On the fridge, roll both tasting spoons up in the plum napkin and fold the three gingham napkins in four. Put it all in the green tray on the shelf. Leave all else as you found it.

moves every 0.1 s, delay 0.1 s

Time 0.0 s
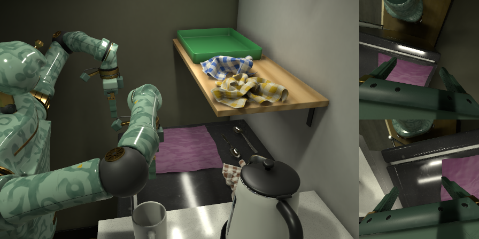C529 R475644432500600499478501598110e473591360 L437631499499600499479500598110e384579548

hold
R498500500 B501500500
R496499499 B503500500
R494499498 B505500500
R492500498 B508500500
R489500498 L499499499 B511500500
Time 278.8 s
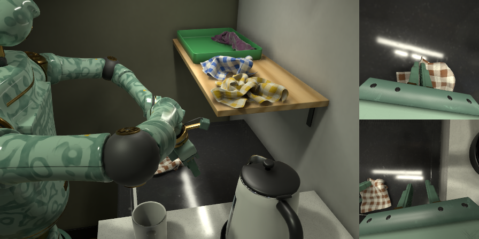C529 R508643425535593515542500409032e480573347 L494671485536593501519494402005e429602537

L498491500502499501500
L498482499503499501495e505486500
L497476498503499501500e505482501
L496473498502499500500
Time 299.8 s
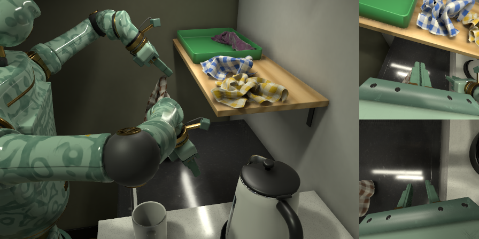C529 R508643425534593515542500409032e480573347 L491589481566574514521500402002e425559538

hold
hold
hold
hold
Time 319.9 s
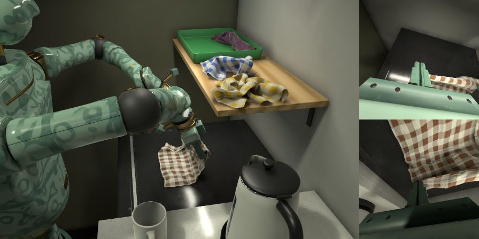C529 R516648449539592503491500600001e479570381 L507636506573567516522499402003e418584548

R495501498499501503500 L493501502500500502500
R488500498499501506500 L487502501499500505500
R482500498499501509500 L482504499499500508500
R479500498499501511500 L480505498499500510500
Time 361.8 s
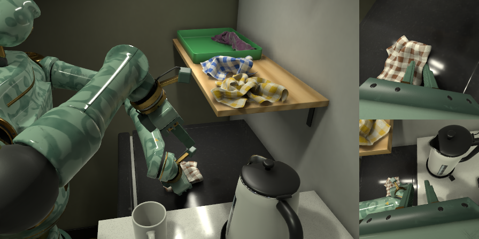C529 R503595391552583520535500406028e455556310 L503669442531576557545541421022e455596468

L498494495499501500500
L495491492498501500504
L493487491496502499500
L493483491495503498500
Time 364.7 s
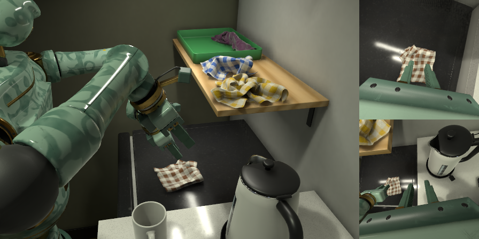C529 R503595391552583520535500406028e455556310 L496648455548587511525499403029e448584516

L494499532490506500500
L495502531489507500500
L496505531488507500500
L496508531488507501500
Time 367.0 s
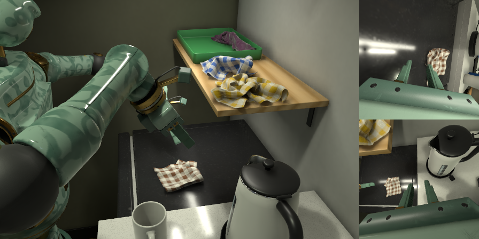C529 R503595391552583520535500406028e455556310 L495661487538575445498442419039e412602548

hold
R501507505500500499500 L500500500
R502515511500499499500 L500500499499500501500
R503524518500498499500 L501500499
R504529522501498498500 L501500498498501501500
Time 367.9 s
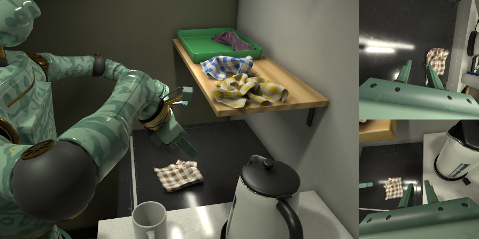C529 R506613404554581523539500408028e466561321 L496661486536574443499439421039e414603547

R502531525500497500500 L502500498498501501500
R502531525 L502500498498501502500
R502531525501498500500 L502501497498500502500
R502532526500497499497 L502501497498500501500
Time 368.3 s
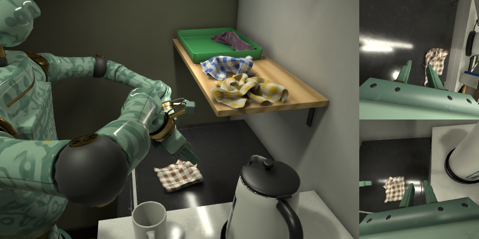C529 R507626414553581525543500410025e474567331 L497661485534573440499437422039e415604546

R501531526500497499500 L502501497498500501500
R501530527 L502501497498501501500
R501530527500497500500 L502502495497501502500
R502530527500497500496 L501502493
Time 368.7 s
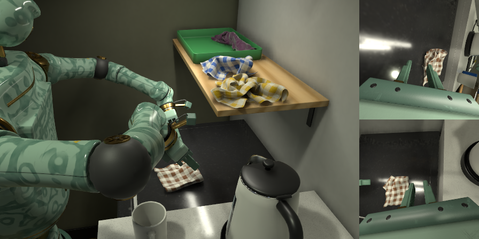C529 R508639426552581527546500411022e479574343 L498662484532572438500435424039e417605545

R501529528500496501500e507517529 L500503490498500502500
R501528529499496501500 L499505486497500503500
R501528529499496501500 L500506483497501503500e509503493
R501529528499496502500 L500507481498501502500e510503493
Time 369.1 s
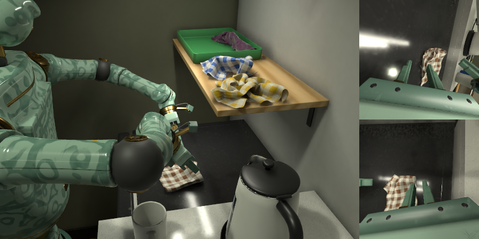C529 R509651438550582528551499414018e482582355 L498664479529570435502432427039e420607543

R502527523 L502506482499500501500e509503493
R501524518500499500497 L503505484
R501519511500499500497 L503503488
R500514507 L502502492
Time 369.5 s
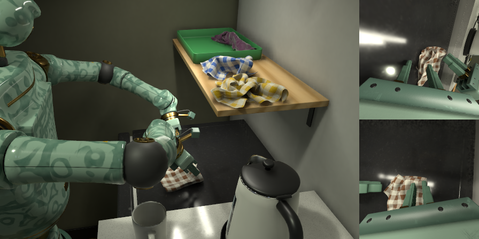C529 R509663447548583529553499415015e482590364 L499666472528570434503431428039e423608540

R500509504 L501501495
R500506502
R500506500
R500507500
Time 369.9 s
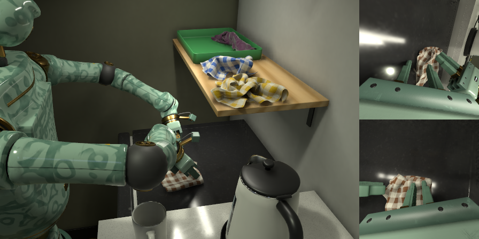C529 R510667449547583530554500416015e482592365 L500667470528570434503431428039e424609539

R500507500 L500499500
R500506500
R499504500
R500503500
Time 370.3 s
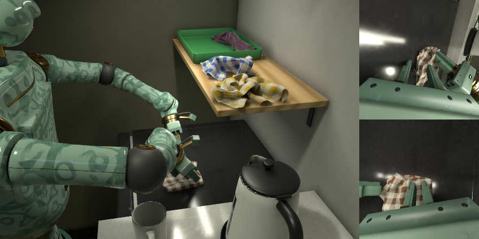C529 R510669449547583530554500416015e481594366 L500667470528570434503431428039e424609539

R500502500
hold
hold
L500500498
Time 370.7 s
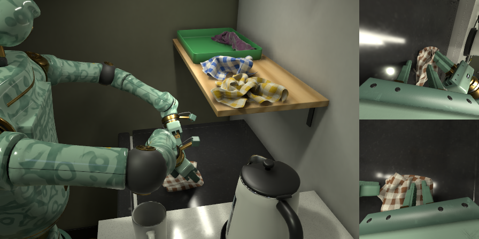C529 R510670449547583530554500416015e481595366 L500667470528570434503431428039e424609539

L501500496
R500501500 L501500494
L501499493
L501499493
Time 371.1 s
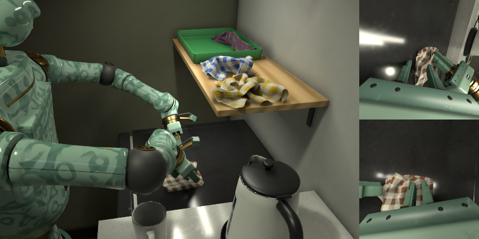C529 R510670449547583530554500416015e481595366 L500667468528570434503431428039e425609538

R500502500 L501500494
L501500495
L500500496
L499500498
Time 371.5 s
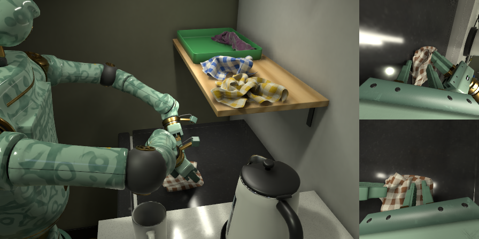C529 R510670449547583530554500416015e481595366 L501667466528570434503431428039e426609537

L497499499
L495499499
L493500499
L492500498
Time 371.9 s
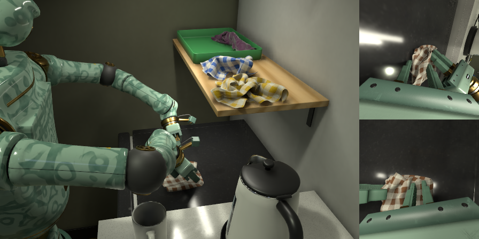C529 R510670449547583530554500416015e481595366 L499667466528570434503431428039e425609538

L492500498
L492500498
L493500499
L493500499
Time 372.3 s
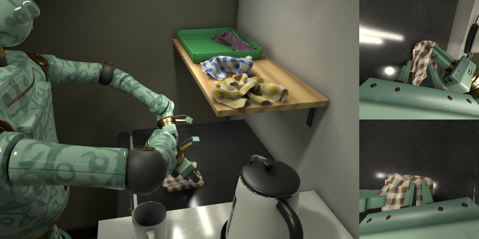C529 R510670449547583530554500416015e481595366 L496667465528570434503431428039e423609540

L494500499
L495500499
hold
L498500500
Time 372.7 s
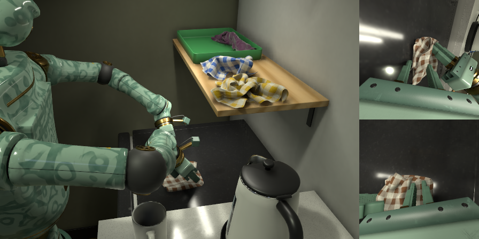C529 R510670449547583530554500416015e481595366 L494667465528570434503431428039e422608540

Le501497501
L500499500
hold
hold
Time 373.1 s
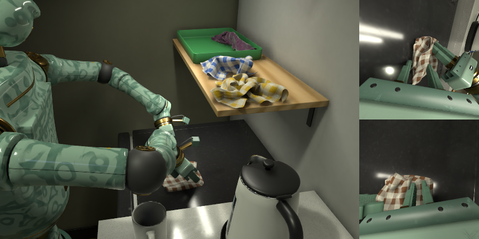C529 R510670449547583530554500416015e481595366 L494667465528570434503431428039e422608541

L499501502500500500493
L498502505500500500485
L498503507
L499503506500500500492
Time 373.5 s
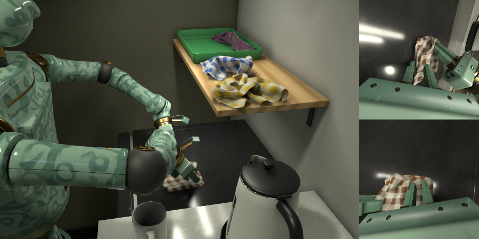C529 R510670449547583530554500416015e481595366 L493668466528570434503431428024e421608541

L499503504
L499503504499500500493
L499503504
L500503504500500500495
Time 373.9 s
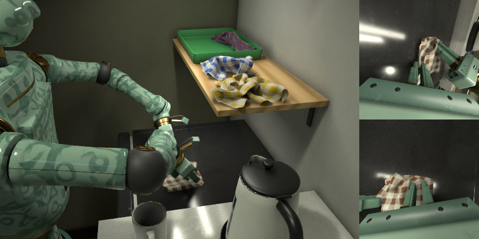C529 R510670449547583530554500416015e481595366 L493669468528569433503430429008e420609542

L500503503
L500503502
hold
hold
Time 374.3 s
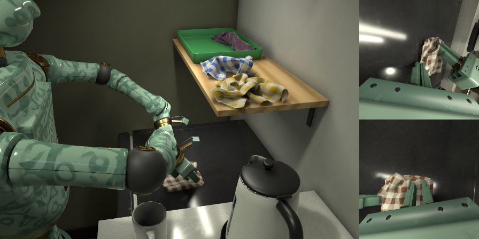C529 R510670449547583530554500416015e481595366 L493670469528569434503430428002e420610542

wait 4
L500499501
hold
hold
hold
L498500499
L496499499
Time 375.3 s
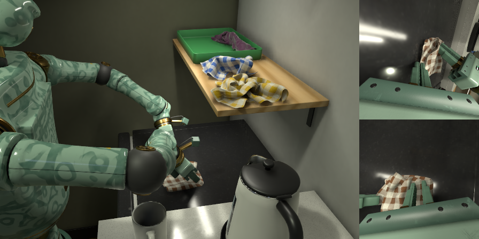C529 R510670449547583530554500416015e481595366 L493670469528569434503430428002e419609542

L494499498
L493499498
L492500498
L491500498
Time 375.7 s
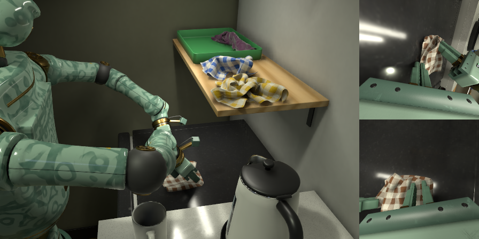C529 R510670449547583530554500416015e481595366 L490670469528569434503430428002e418609543

L491500498
L491500497
L493500497
L494500497
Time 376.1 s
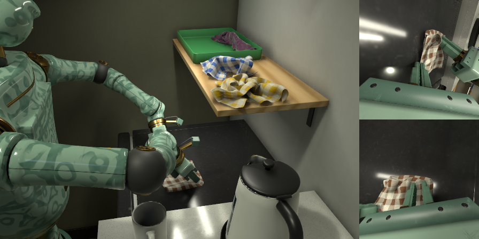C529 R510670449547583530554500416015e481595366 L487670468528569434503430428002e416609544

L495500498
L496500499
hold
L499500500
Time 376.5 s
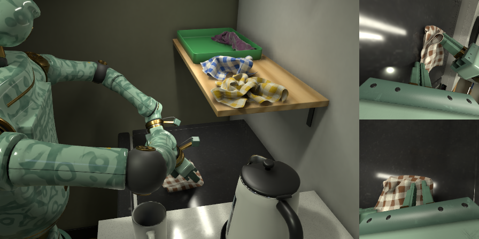C529 R510670449547583530554500416015e481595366 L485670467528569434503430428002e415609545

hold
hold
R499497500500500501497
R499491501500498502505
R498485502501496504500
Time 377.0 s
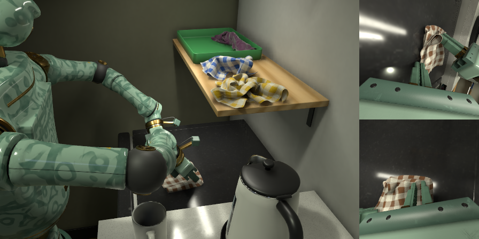C529 R510669449546583530555500416010e482594365 L485670467528569434503430428002e415609545

R497481503501495506497
R495480505501494506500
R493480508502493507504
R490482512503492508500e501489500
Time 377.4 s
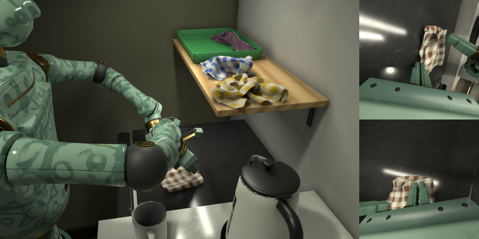C529 R508661451536586535561507421006e482590363 L485670467528569434503430428002e415609545

R489483515503491508500
R489488517502491508500
R491494518502492507500
R493502520502492507500
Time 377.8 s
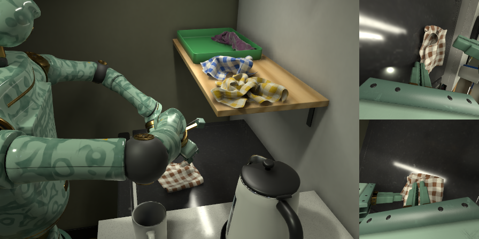C529 R504656458521588542569517430006e482588365 L485670467528569434503430428002e415609545

R495508520501493506504
R500513515501496503504
R504514509501498501496
R508516504
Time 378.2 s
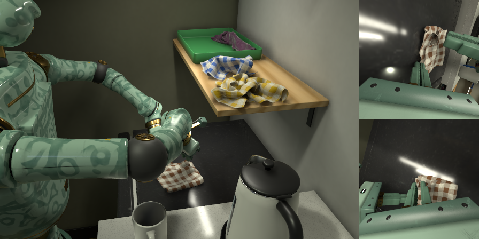C529 R504661465513589544573522435002e481593371 L485670467528569434503430428002e415609545

R509517503500500500500
R508518502
R506515501
R503512500
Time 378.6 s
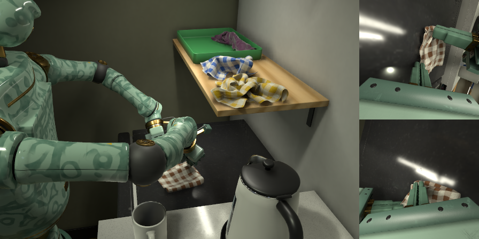C529 R507668466513589544573522435002e480598374 L485670467528569434503430428002e415609545

R501508499
R500504500
R500501500
hold
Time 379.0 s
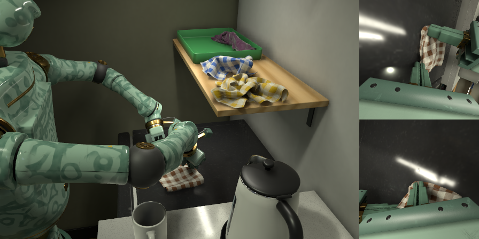C529 R507670466513589545573522435002e480599375 L485670467528569434503430428002e415609545

hold
L500498498500500500513
L499496497500500500516
L499495498
L499497503e500494502
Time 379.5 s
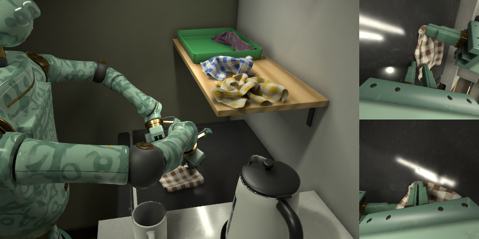C529 R507670466513589545573522435002e480599375 L485669466528569434503430428018e416608545

L498497507
L497498509
L497499509
R500500500500500500505 L498498509501500500504
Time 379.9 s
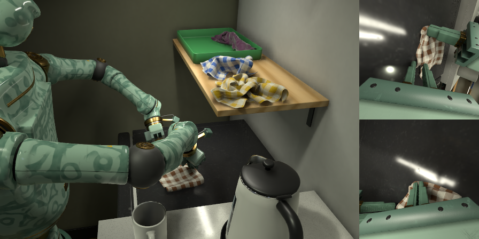C529 R507670466513589545573522435002e480599375 L484668469528569434503430428018e414607546

R499495499 L501493509504499499500
R499490497500501499504 L503487510507499498500
R498482495500502498500 L505480511511498498500
R497478492500503497500 L505477512514497498505
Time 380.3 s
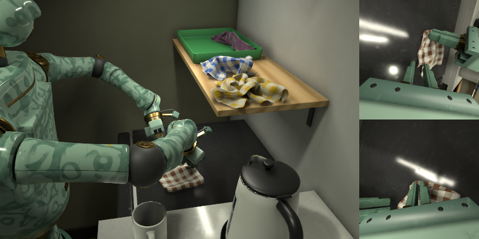C529 R507666465515588544572521434007e481596373 L485663474530575441503437422022e413602548

R497475489500504496500 L506478509515497497500
R497475485500504496504 L505483505514497497503
R498475479500505495500 L505487500513496497500
R499475472501506494500 L505489495512496497503
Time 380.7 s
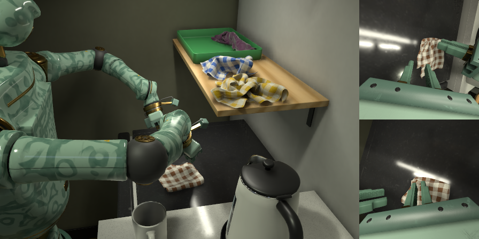C529 R506656458523587543569516430011e482588365 L487656476536583459505454411030e417595548

R500474465501507494500 L505490490511496497500
R500473460501508493504 L505491487511496497500
R500474459500508493500 L505492486510496497500
R500473459500508494500e493477464 L506493485510496497505
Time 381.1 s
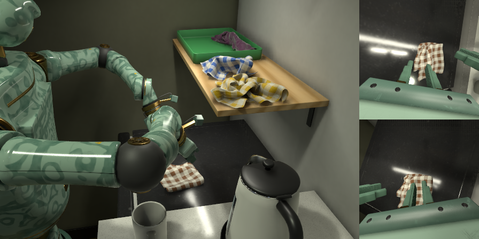C529 R506645442537584541562511422015e481580350 L490652472542587474508468406033e425591543

R500473462499507496500 L506495485510496498500
R499472465498507496504 L505495485509496498503
R499471467498508497500 L505496486509496498500
R499469467498508497500 L505496485509495498500
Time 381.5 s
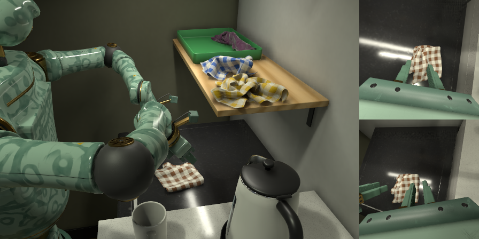C529 R505634427546581536554506416019e477571337 L492650466546588489512481403041e434588535

R500469468497508497500 L505496484509494498500
R500469468497507497505 L505496483508494499505
R499468469497507498500 L505497483508495500500
R498468469498507499500 L505498483507495500500
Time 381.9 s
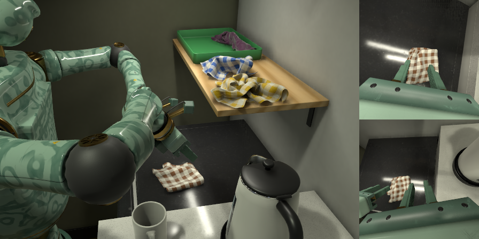C529 R505621414553580528545501411024e471564327 L495649459548588503520492402046e444585523

R498467469498505500500 L504499482507495500500
R498468470498504501500e480484477 L504500483507495500503
R497467470499504501500 L505500483506496500500
R496468471499504501503 L505501483505496501500
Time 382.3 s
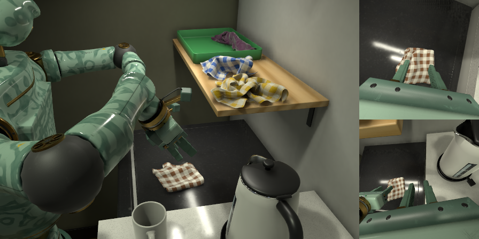C529 R504607401554581523539500408024e463558317 L497649452548587515527502404049e451583510

R496470474499503502500 L505502484505496501500
R497474478499502502504 L504502486505497500500
R498480484499502502500 L503502489503498500500
R498486489 L501501492502499500500
